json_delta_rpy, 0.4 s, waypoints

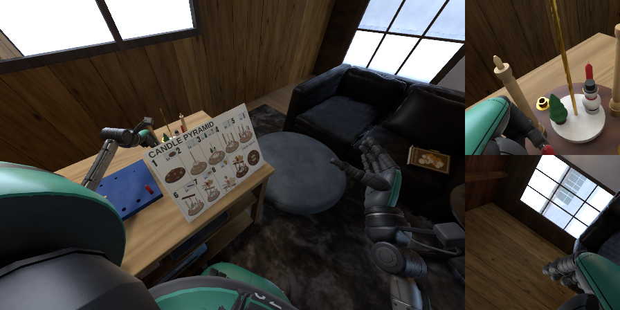R 467 -139 305, 64 75 16, 75 -65 10, 96, tips 15 -12 123, 21 106 124, 4 106 125, -13 107 122, -28 104 102. L 452 548 104, 25 -22 -94, -67 -74 -1, 2, tips 15 -33 124, 16 -57 126, 6 -45 63, -10 -42 56, -22 -42 51. Base. Head 22 43. Camera 116 31 594, 61 27 -74, 37 -93 -3

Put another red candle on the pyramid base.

{"right": {"position": {"x": 0.6, "y": 0.1, "z": -0.2}, "rotation": {"roll": 0.0, "pitch": 0.1, "yaw": 0.0}}, "left": {"position": {"x": -0.3, "y": 0.6, "z": -4.2}, "rotation": {"roll": 0.3, "pitch": 0.1, "yaw": -0.6}, "grip": 0.00, "thumb": {"thumb_x": 0.6, "thumb_y": -11.2, "thumb_z": -2.9}, "index": {"index_x": 2.1, "index_y": 11.2, "index_z": -3.6}, "middle": {"middle_x": 0.0, "middle_y": 0.0, "middle_z": -0.1}, "ring": {"ring_x": -0.2, "ring_y": -0.3, "ring_z": -0.1}, "little": {"little_x": 0.4, "little_y": 0.0, "little_z": -0.1}}, "base": {"forward": -0.5, "left": 0.1, "turn_left": 0.0}}
